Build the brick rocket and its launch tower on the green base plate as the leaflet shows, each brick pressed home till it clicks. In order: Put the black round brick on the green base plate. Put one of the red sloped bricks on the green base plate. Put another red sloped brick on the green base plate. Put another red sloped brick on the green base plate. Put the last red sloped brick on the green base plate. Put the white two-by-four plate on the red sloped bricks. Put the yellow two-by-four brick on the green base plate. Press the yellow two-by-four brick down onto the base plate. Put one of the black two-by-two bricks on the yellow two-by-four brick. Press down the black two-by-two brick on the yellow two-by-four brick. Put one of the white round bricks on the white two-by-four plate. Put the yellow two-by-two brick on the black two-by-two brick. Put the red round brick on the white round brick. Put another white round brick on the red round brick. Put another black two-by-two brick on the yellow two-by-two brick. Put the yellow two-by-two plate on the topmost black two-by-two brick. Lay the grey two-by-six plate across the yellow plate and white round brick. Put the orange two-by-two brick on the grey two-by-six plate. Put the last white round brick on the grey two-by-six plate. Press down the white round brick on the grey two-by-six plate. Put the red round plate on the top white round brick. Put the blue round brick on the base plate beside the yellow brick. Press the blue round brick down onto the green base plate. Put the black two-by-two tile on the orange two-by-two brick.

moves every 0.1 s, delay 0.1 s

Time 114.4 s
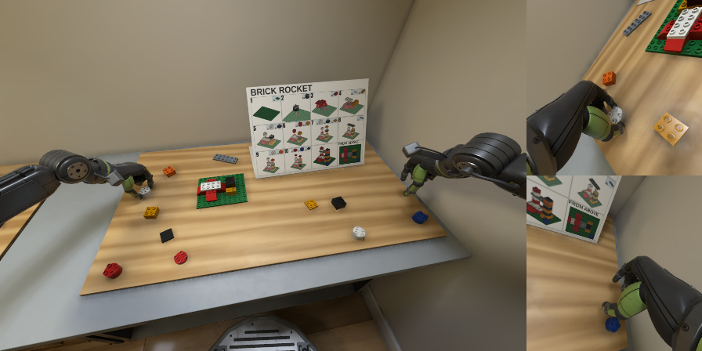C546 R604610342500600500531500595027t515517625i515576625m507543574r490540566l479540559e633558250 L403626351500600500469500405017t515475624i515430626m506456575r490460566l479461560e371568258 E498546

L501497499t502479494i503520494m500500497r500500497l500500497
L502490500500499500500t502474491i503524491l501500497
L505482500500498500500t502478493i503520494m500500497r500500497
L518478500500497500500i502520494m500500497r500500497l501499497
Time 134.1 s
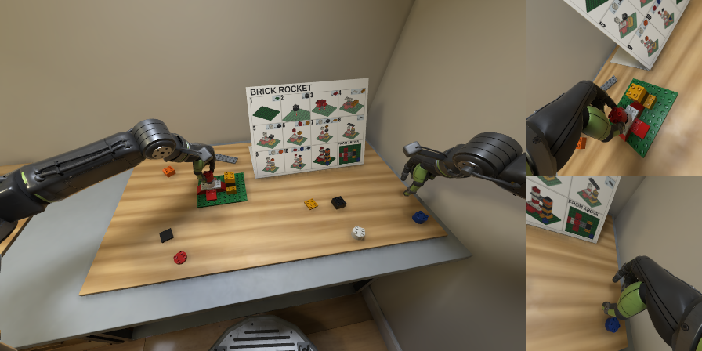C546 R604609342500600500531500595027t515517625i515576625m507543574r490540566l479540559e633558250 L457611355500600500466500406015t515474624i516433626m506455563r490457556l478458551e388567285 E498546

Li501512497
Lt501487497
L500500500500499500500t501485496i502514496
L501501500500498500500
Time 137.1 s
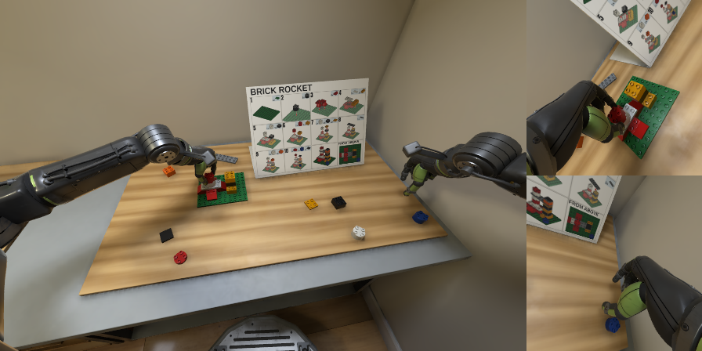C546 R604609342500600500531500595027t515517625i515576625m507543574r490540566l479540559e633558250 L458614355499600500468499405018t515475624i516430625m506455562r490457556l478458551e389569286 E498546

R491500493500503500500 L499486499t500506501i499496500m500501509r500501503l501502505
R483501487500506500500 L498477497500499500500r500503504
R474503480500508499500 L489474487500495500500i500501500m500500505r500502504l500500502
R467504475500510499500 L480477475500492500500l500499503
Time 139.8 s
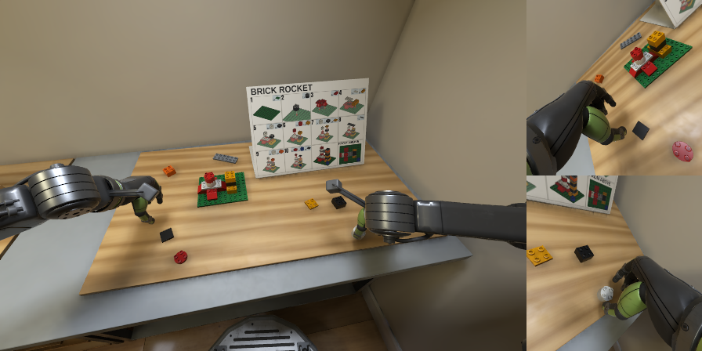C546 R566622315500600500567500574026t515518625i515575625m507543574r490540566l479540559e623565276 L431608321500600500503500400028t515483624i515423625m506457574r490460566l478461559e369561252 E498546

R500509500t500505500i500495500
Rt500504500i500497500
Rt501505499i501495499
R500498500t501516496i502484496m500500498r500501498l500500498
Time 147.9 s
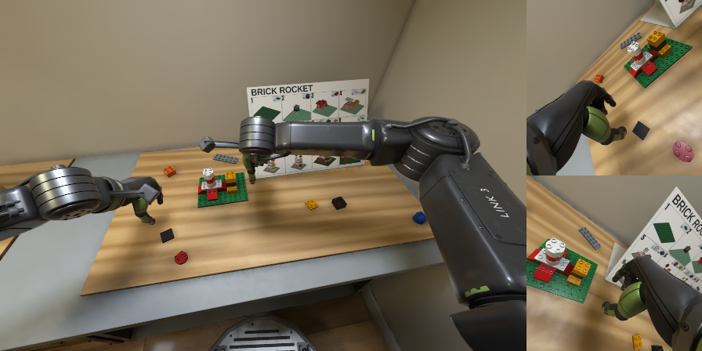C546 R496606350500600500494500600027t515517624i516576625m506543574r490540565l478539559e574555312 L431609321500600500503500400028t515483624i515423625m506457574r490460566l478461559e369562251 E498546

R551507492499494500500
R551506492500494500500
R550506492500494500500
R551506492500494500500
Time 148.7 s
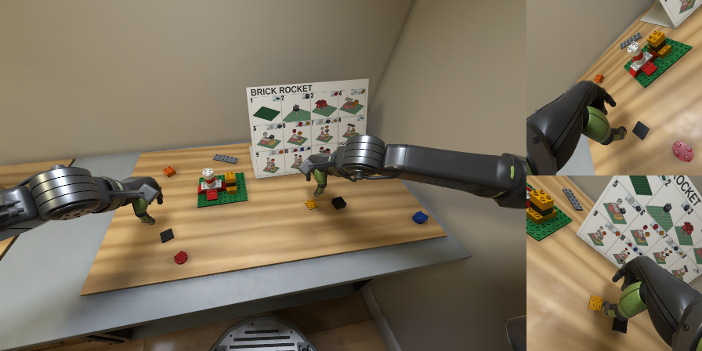C546 R540613344500600500476500597027t515517624i516576625m506543574r490540566l478539559e616558286 L431609321500600500503500400028t515483624i515423625m506457574r490460566l478461559e369561251 E498546

R542509493500495500500
R531510495500496500500
R519509497500498500500
R509505499500499500500
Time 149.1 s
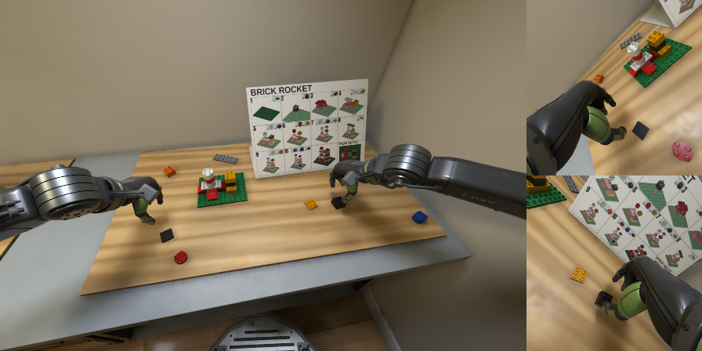C546 R558617341500600501468499595027t515517624i516576625m506543574r490540566l478539559e626559270 L431609321500600500503500400028t515483624i515423625m506457574r490460566l478461559e369562252 E498546

R502501500
hold
hold
hold
hold
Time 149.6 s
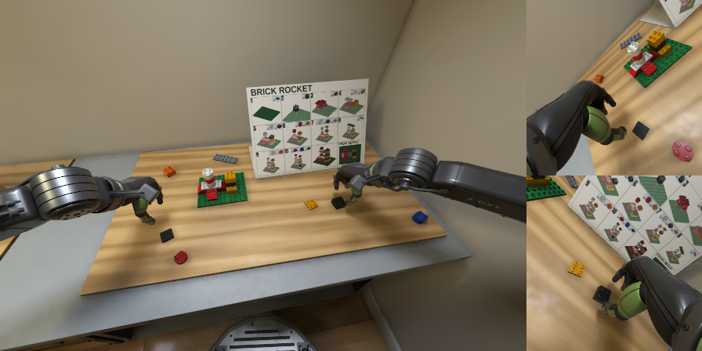C546 R560618341500600501467499595027t515517624i516576625m506543574r490540566l478539559e627559268 L431609321500600500503500400028t515483624i515423625m506457574r490460566l478461559e369562251 E498546

R499499500
R498499500
hold
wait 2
R501509498499499500500
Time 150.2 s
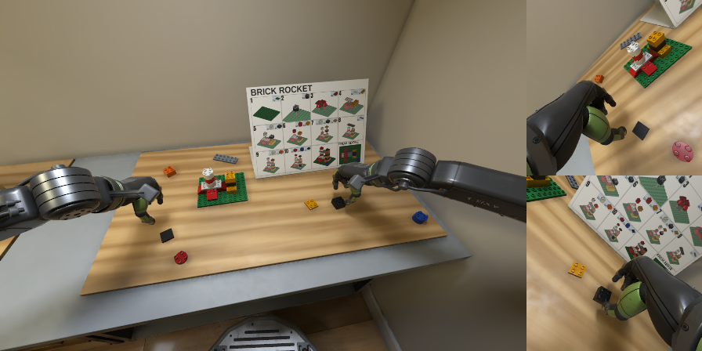C546 R560618341500600501467499595027t515517624i516576625m506543574r490540566l478539559e627559269 L431609321500600500503500400028t515483624i515423625m506457574r490460566l478461559e369562251 E498546

R502518498t500505500i500496500
R502520499
R501517499i500496500
R501510499t500504500i500496500
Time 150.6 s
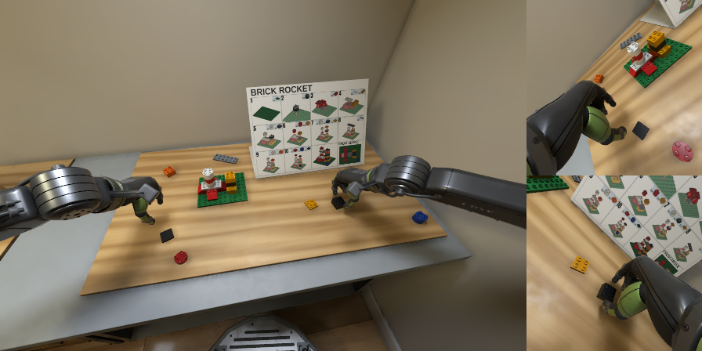C546 R560625340500600500467500594023t515521624i516574625m506543574r490540566l478539559e627561269 L431609321500600500503500400028t515483624i515423625m506457574r490460566l478461559e369562251 E498546

Ri499496500
Rt500503500i499496500
R499498500t500503500i500496500
R498490500t500504500i500495500
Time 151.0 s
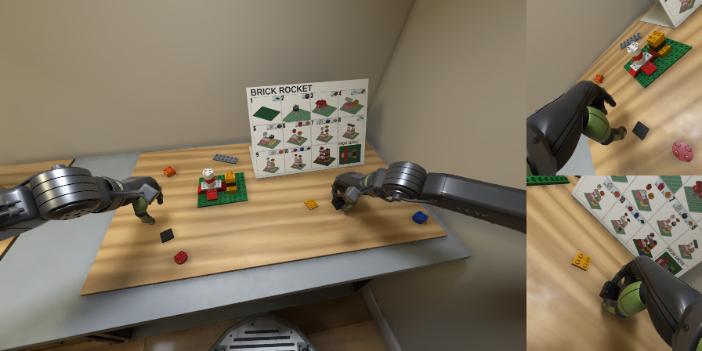C546 R561627340500600500467500594017t515524624i515570625m506543574r490540566l478539559e627562269 L431609321500600500503500400028t515483624i515423625m506457574r490460566l478461559e369562251 E498546

R494481500t500505499i501494499
R482477503500501500500t501518495i502481494m500500498r500500498l501501498
R468477506500502500500t503531489i505470488m500500497r500500497e485492528
R458482508500503499500t504535486i506467485m500500497l501501497
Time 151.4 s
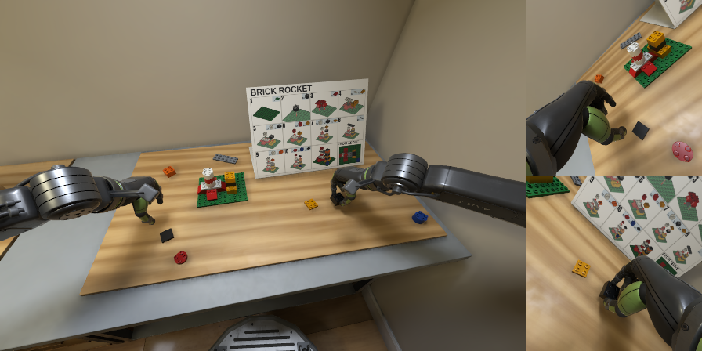C546 R557621341500600500467500594014t515526624i515567625m506543573r490541565l479539559e625561272 L431609321500600500503500400028t515483624i515423625m506457574r490460566l478461559e369562252 E498546

R453486509t504536486i507466485m500500497r500500497
R452489510500502500500m500500497r500500497l500500498
R452491510500503500500m500500497l500500498
R452492509t504535485m500500497r500500497l500500498
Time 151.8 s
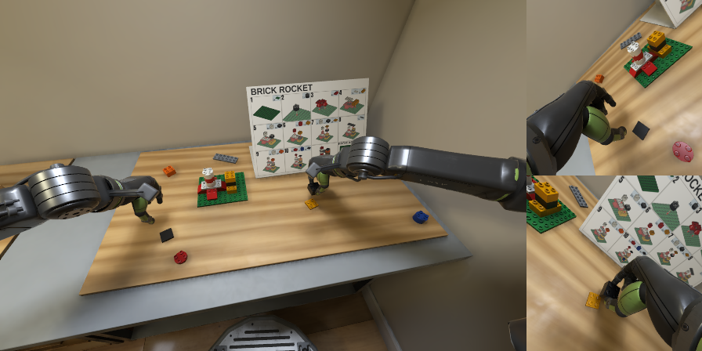C546 R537614345500600499471501596013t515527624i515567625m506543569r490541562l479540556e614558289 L431608321500600500503500400028t515483624i515423625m506457574r490460566l478461559e369561251 E498546

R451492509501502500500
R451492509501503500500m500500497r500501497l500501498
R451491509
R452491509500502500500
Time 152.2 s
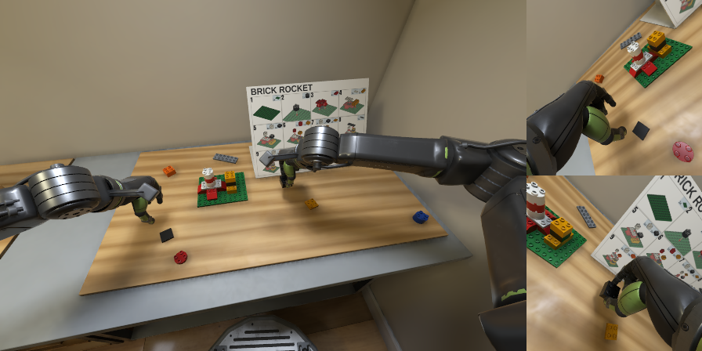C546 R515611350500600500474500597013t515527624i515567625m506543566r491541559l479540554e596558304 L431608321500600500503500400028t515483624i515423625m506457574r490460566l478461559e369561251 E498546

R453492509m500501498r499501498l500501498
R452492509501502500500
R452492509501503501500
R455493509
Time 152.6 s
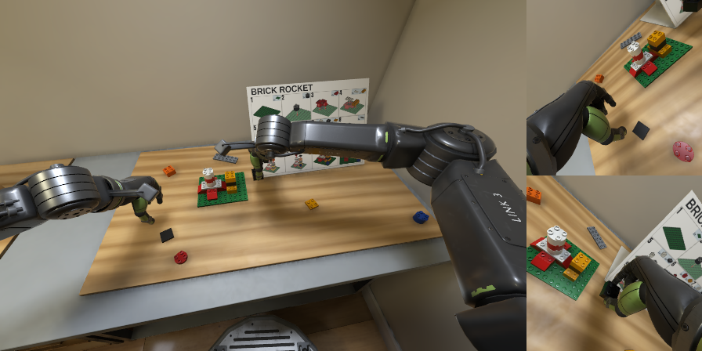C546 R493608354501600499477501597013t515527624i515567625m506544563r490542556l478542551e575556312 L431608321500600500503500400028t515483624i515423625m506457574r490460566l478461559e369561251 E498546

R460496508501502500500
R470500505
R482504503
R493503501500501501500
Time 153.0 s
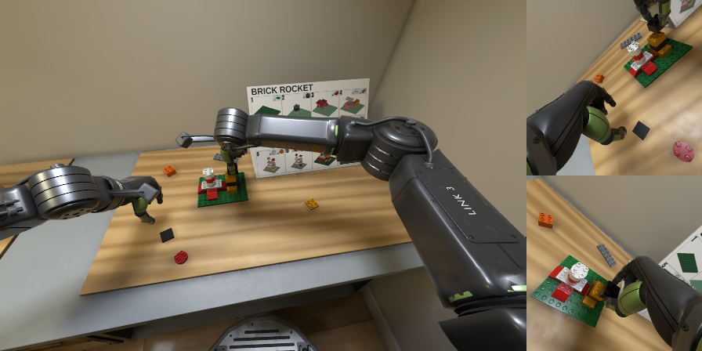C546 R476607358501600500480500598013t515527624i515567625m506544563r490542556l478542551e556555314 L431608321500600500503500400028t515483624i515423625m506457574r490460566l478461559e370561251 E498546

R499500500
hold
hold
hold
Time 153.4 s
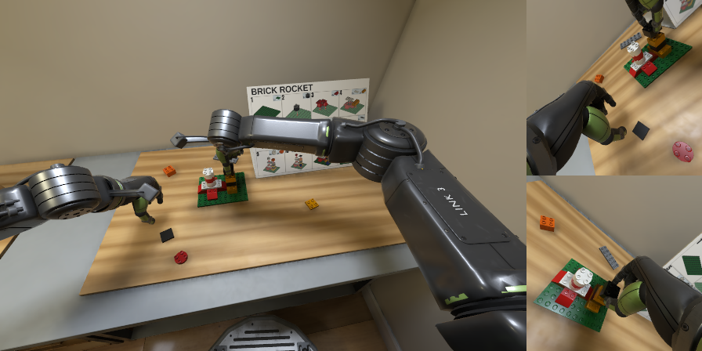C546 R474608358500600500481500598013t515527624i515567625m506544563r490542556l478542551e554556314 L431608321500600500503500400028t515483624i515423625m506457574r490460566l478461559e370561251 E498546

hold
hold
R502499498
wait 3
R502501499500499501500
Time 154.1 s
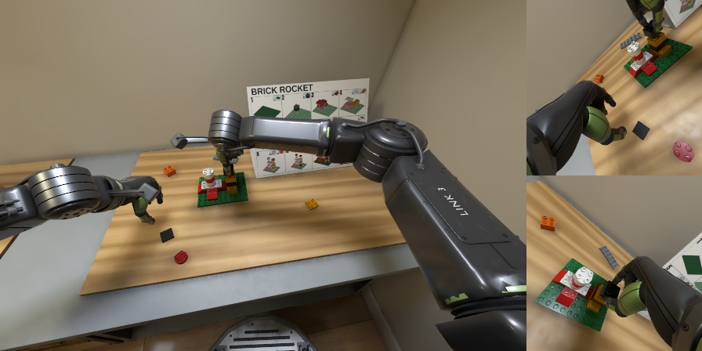C546 R474608358500600500481500598013t515527624i515567625m506544563r490542556l478542551e554556314 L431608321500600500503500400028t515483624i515423625m506457574r490460566l478461559e370561251 E498546

R502504498500498501500
R502504498
R501502499
R501501499
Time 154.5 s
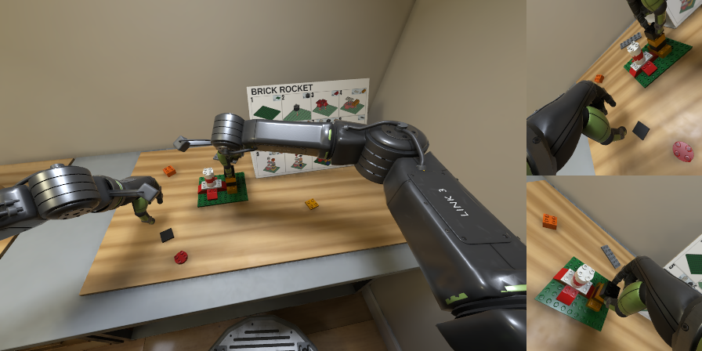C546 R474610358499600499479500598013t515527624i515567625m506544563r490542556l478542551e555557314 L431608321500600500503500400028t515483624i515423625m506457574r490460566l478461559e369561251 E498546

R501501500
R502501500
hold
Rt503534485i507465484m500501499r500501500
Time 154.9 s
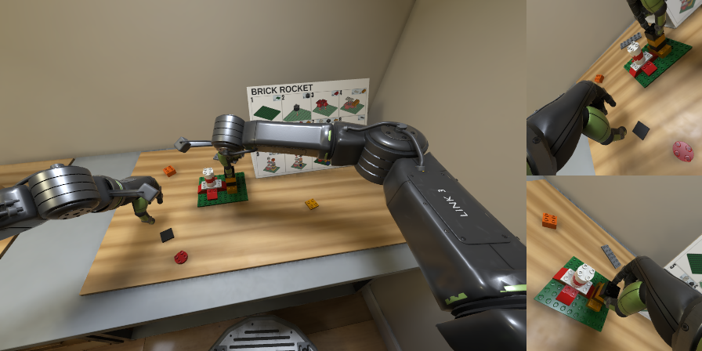C546 R474610358499600500479500598013t516527624i515567625m506544563r490542556l478542551e555558314 L431608321500600500503500400028t515483624i515423625m506457574r490460566l478461559e370561251 E498546

hold
R501500500
hold
R501501499
R502503499
R502507498
R502509498
